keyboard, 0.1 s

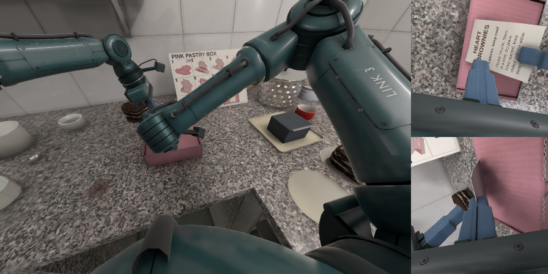R -122 280 358, -19 57 80, 14 82 -55, 0. L -167 268 411, 30 95 7, 24 -1 -97, 0. Base. Head -15 42. Camera 413, 0 67 74, 100 0 0

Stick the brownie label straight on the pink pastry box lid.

R> d1 f9 s3 L> d12 f6 w3
